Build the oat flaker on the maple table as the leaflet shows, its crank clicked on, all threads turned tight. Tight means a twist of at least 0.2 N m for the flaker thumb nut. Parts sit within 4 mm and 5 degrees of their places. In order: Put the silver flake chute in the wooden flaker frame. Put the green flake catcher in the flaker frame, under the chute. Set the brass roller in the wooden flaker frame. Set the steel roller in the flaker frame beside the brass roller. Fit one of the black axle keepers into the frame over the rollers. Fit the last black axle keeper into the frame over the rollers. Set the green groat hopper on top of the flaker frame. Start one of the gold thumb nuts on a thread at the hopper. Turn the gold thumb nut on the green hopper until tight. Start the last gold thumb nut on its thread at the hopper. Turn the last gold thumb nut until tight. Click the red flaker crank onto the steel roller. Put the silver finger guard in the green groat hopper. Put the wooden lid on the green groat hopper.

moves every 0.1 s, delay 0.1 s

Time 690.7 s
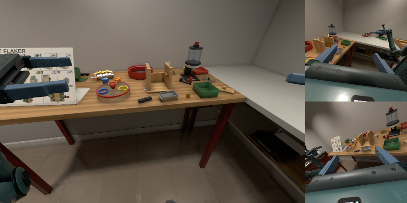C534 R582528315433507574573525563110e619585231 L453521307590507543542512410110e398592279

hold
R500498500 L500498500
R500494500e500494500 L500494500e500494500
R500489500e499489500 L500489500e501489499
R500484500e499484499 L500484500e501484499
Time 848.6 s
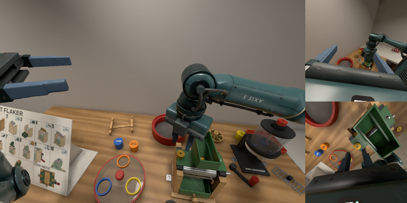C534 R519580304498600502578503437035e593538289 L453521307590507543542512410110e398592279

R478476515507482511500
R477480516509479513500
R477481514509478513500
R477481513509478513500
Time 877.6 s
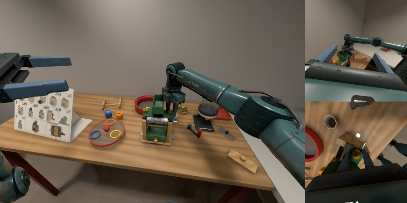C534 R520594361500600500563500422035e562546299 L453521307590507543542512410110e398592279

R500500500500447500500
R500500500500448500500
R500499500500448500500
R500499500500449500500
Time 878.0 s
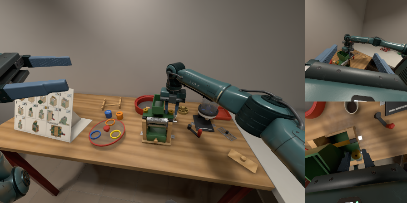C534 R520594361500600500598500482035e562545299 L453521307590507543542512410110e398592279

R500500500500449500500
R500501500500448501500
R500500500500448501500
R500500500500449500500
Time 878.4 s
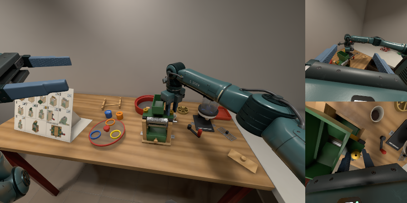C534 R520594361500600500582500558035e562545299 L453521307590507543542512410110e398592279

R500500500500448500500
R499500500500448500500
R500500500500448500500
R500500500500449501500
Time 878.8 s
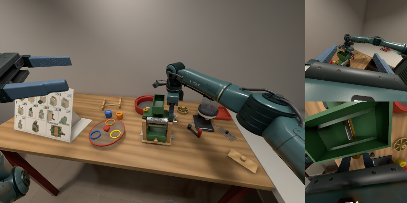C534 R520594361501600501506499600035e562544299 L453521307590507543542512410110e398592279

R500500500500449501500
R500499500500449500500
R500499500500448500500
R500500500500448500500
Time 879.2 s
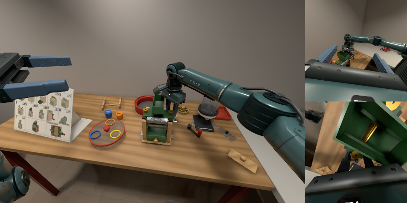C534 R520594361500600501433500574035e563543299 L453521307590507543542512410110e398592279

R500500500500448500500
R500500500500448500500
R500500500500448500500
R500500500500452500478
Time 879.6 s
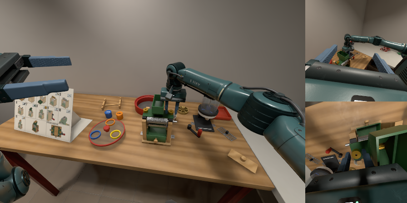C534 R520594361500600501401500513035e563543299 L453521307590507543542512410110e398592279

R500500500500469500500
R500500500500491500500
R501500500500518500500
R501500500500541500500
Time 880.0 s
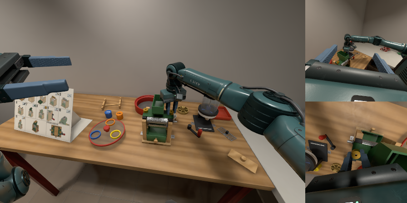C534 R519594361500600501404500472025e563543299 L453521307590507543542512410110e398592279

R501500500500551500500
R500500500500553500500
R500500500500552500500
R500500500500552500500
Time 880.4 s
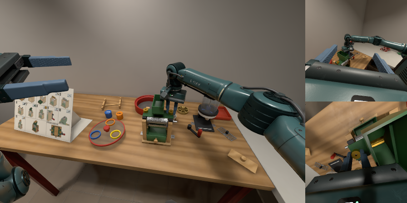C534 R519594361500600501411500546024e563543299 L453521307590507543542512410110e398592279

R500500500500552500500e499504500
R500500500500552500500
R500500500500552500500
R500500500499553500500
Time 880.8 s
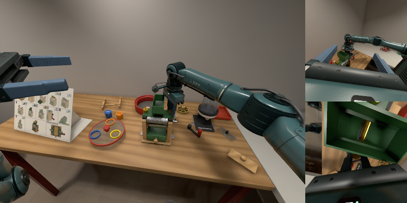C534 R519594361500600501471499596024e563544299 L453521307590507543542512410110e397592279

R500500500499552500500
R500500501500553500500
R500500501499552500500
R500500501499552500500
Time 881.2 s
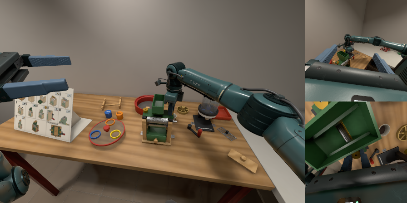C534 R519594361500600501549499587024e563544299 L453520307590507543542512410110e397592280

R500500501500552500500
R500500501500553500500
R500500501500553500500
R500500501500553500500
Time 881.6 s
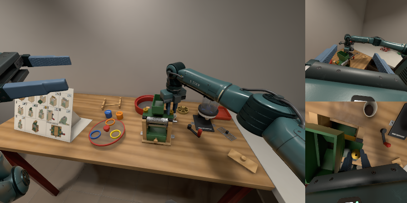C534 R519594361500600501594500535024e563544299 L453521307590507543542512410110e397592280

R500500501500552500500
R501500501500553500500
R501500501500553500500e499506500
R501500501499553500500
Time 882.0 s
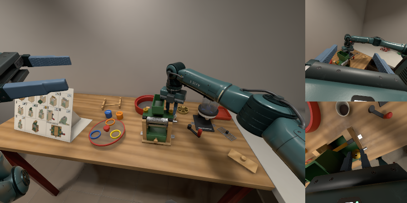C534 R519594361500600501586501449024e563545299 L453521307590507543542512410110e398592279

R501500501499553500500
R501500501500552499500
R501500501500553499500
R501500500500553499500
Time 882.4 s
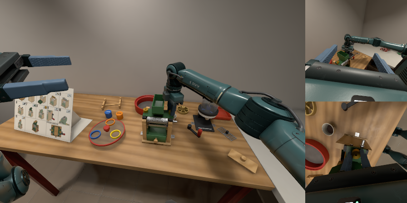C534 R519594361500600501532501405024e562547299 L453521307590507543542512410110e398592280

R501500500499552499500
R501500500499548499500
R501500500500531500500
R501500500500511500500
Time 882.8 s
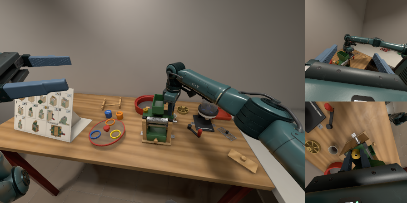C534 R519594361500600501451501413024e562547299 L453521307590507543542512410110e398592279

hold
hold
R501500500500499500511
R501500500500494500500
R501500500500476500500
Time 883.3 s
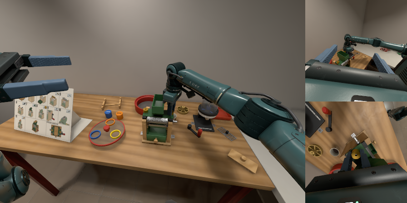C534 R519594361500600501448501415024e562547299 L453521307590507543542512410110e398592279

R499499500500458500500
R499499500500450500500
R499500500500448500500
R500501500500449500500
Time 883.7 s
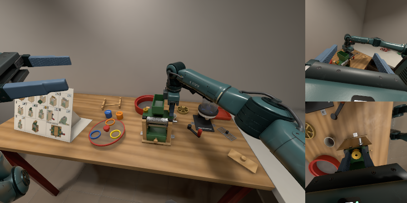C534 R520593361500600501500501400035e562546299 L453521307590507543542512410110e398592279

R500500500500447500500
R500500500500448500500
R500500500500448500500
R500500500500449500500
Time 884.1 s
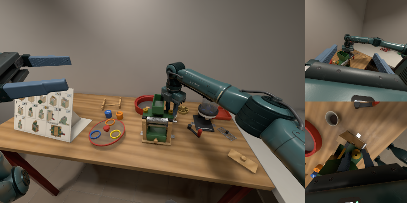C534 R520594361500600501572500430035e562546299 L453521307590507543542512410110e397592279

R500499500500448500500
R500499500500448500500
R500500500500448501500
R500501500500448501500
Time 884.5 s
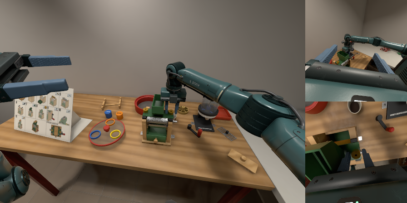C534 R520593361501600501600499501035e562545299 L453521307590507543542512410110e397592279

R500500500500448500500
R500500500500448500500
R500500500500449500500
R500500501500449500500
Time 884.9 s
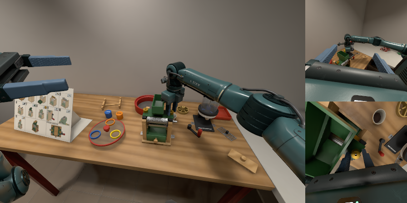C534 R520594361500600501569500573035e563544299 L453521307590507543542512410110e397592279

R500500500500449500500
R499500500500448500500
R500500500500448500500
R500500500500448500500
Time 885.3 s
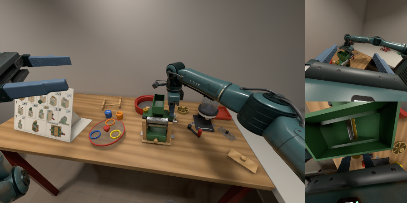C534 R520594361500600501497499600035e563544299 L453521307590507543542512410110e397592279

R500500500500448500500
R500499500500448500500
R500499500500448500500
R500500500500448500500
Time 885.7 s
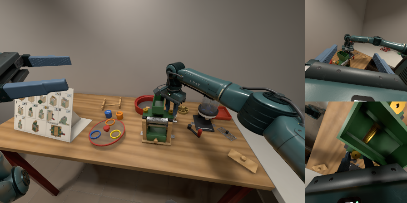C534 R519594361500600501427500568035e563543299 L453521307590507543542512410110e397592279

R500501500499452500478
R500500500499467500500
R500500500500490500500
R500500500500518500500
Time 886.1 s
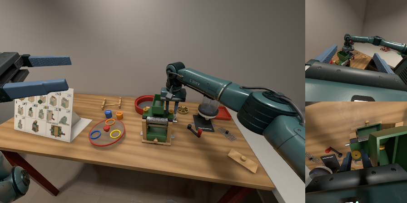C534 R519594361500600500400500508027e562543299 L453521307590507543542512410110e397592279

R500500500500541500500
R500500500500550500500
R500500500500550500500
R500500500500551500500
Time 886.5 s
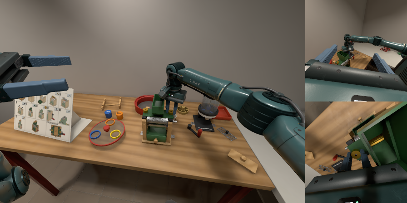C534 R519594361500600500411500545026e562543299 L453521307590507543542512410110e397592279

R500500500500551500500
R500500500500551500500
R500500500500551499500e498503500
R500500500500551499500
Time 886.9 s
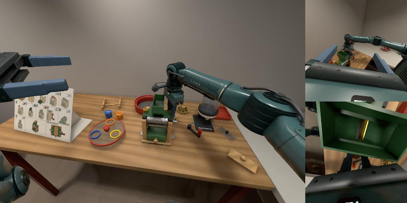C534 R520594361500600500478499597026e563543299 L453521307590507543542512410110e397592279

R500500501500552500500
R500500501500552500500
R500500501500551500500
R500500501500551500500
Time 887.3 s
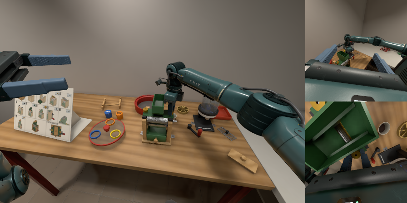C534 R520593361500600500544500590026e563544299 L453520307590507543542512410110e397591280

R500500501500551500500
R500500501500551500500
R500500501500552500500
R500500501500551500500
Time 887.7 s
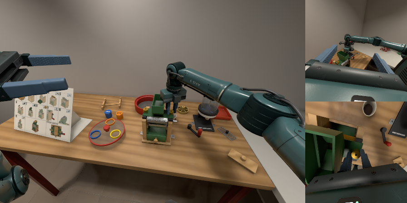C534 R519593361500600501597500523026e563544299 L453520307590507543542512410110e397591280

R500500501500550499500
R501500501500550499500
R501500501500548500500e499505500
R500500500500530500500
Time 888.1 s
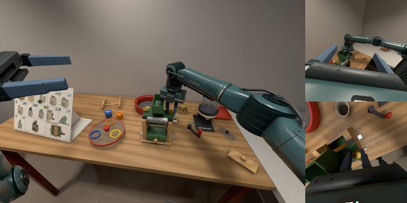C534 R519593361500600501586500448026e563544299 L453520307590507543542512410110e397591280

R500500500500510500500
hold
hold
R500500500500516500500
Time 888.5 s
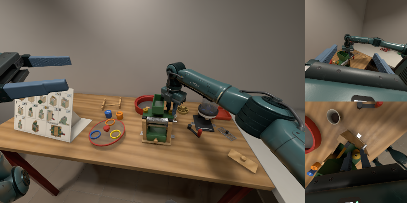C534 R520594361500600501569501428024e562546299 L453521307590507543542512410110e398592279

R500500500500529500500
R500500500500522500500
hold
R500500500
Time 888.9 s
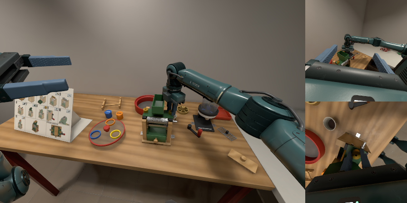C534 R520594361500600501549501413024e562546299 L453521307590507543542512410110e397592279

hold
R500500500500505500500
R500500500500519500500
R500500500500532500500
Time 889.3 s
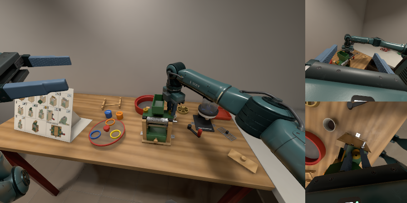C534 R520594361500600501547501412024e563546299 L453521307590507543542512410110e398592279

R500500500500524500500
R500500500499510500500
hold
hold
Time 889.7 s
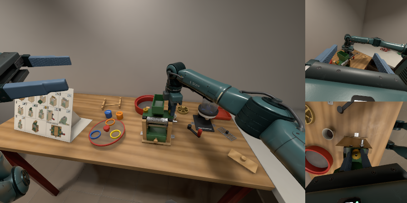C534 R520594361500600501518501402026e562546299 L453521307590507543542512410110e397592279

R500500500500501500510
R500500500500501500509
hold
hold
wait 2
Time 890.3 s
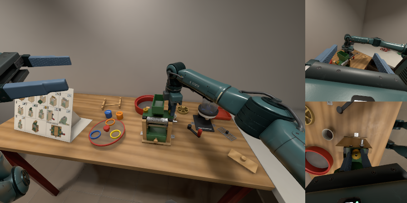C534 R520594361500600500517500401031e562546299 L453521307590507543542512410110e398592279

R499498500
R499489500
R500478500
R503469500
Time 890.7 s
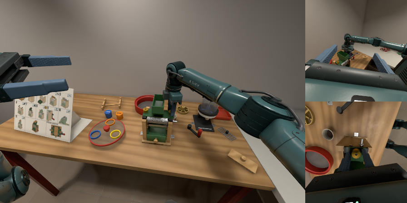C534 R519592361500600500516500401035e562545299 L453521307590507543542512410110e397592279

R507466499501499500500
R515469500503494498500
R523479501506487496515
R529500503509481495500
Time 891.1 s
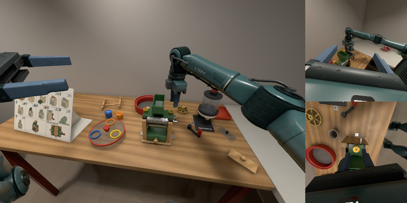C534 R523578361501600503520502402035e564538299 L453521307590507543542512410110e398592279

R531519505512476494500
R531527506513473493500
R529527505512472492500
R528528504512472491500
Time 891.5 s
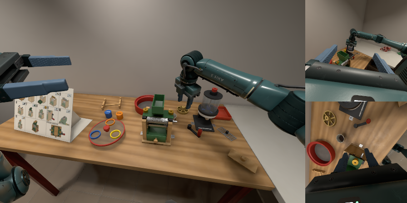C534 R536583363506598521553515416050e581542295 L453521307590507543542512410110e397592279

R529528502512472491500
R532529499511471490500
R532529497510471489500
R532530495509471488500
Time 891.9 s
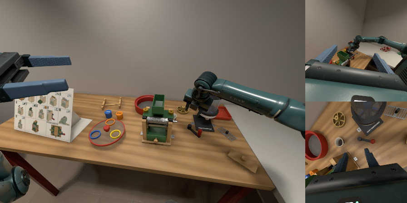C534 R547594364507592539582517446050e598548286 L453521307590507543542512410110e398592279

R531532494509472487500
R526534494507476489500
R519534494505482492500
R509527497503491496500
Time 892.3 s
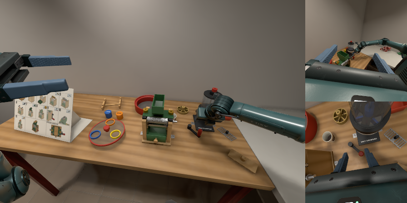C534 R562610361502584555600503492050e610554274 L453521307590507543542512410110e397592279

R503520500
R500511501
R500505500500500500500
hold
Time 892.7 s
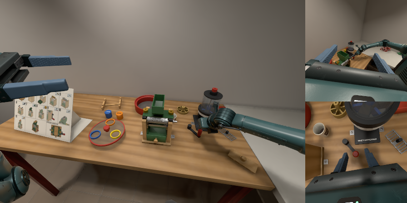C534 R564619360500582557600500500050e612558272 L453521307590507543542512410110e398592279

hold
hold
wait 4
R497507501501500500500
R496514502501499500500
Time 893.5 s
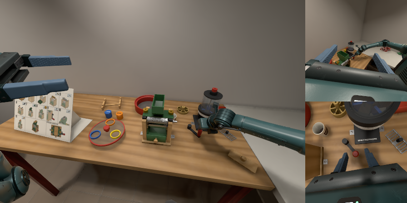C534 R565619360500582557600500500050e612558272 L453521307590507543542512410110e397592279

R497518502501499500500
R499518503
R500516503
R499514502
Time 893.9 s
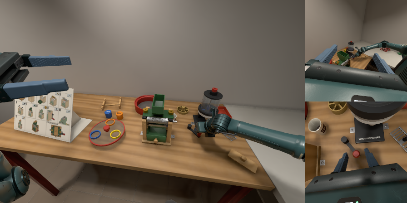C534 R563625361499581558600500501050e610562273 L453521307590507543542512410110e397592279

R499508501
hold
hold
R501500500500500500460
R501500500500500500460
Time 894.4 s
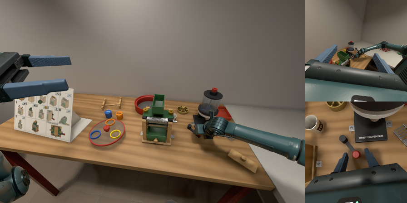C534 R563630362499581559600500501050e609564273 L453521307590507543542512410110e397592279

R500500500500500500460
R500500500500500500460
Re500495502
hold
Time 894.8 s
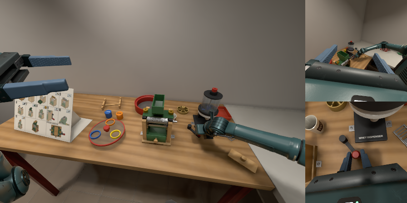C534 R563630362499581559600500501023e609564273 L453521307590507543542512410110e397592279

hold
hold
R500490500
R500479499
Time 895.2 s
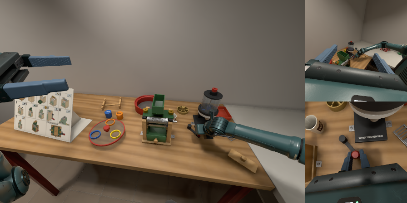C534 R563630362499581559600500501022e609563274 L453521307590507543542512410110e398592279

R500469497
R500465495500498500500
R503473493500489500500
R507485492500480501500
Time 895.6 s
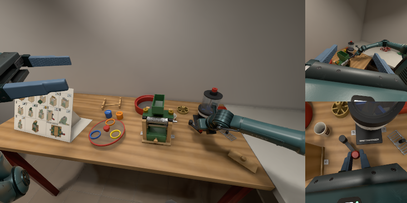C534 R563620361499581559600500501022e612558272 L453521307590507543542512410110e398592279

R511495491499475501500
R512499489499472500500
R512501487499471500500
R513501486500472500500
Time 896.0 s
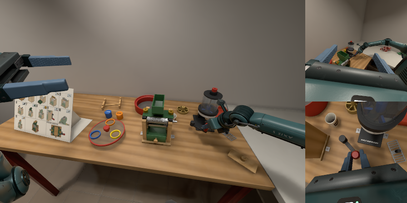C534 R567614356478582553593500537022e619554264 L453521307590507543542512410110e397592279

R514501485500472500500
R514503483499472500500
R510511487499480500500
R506521493500489499500
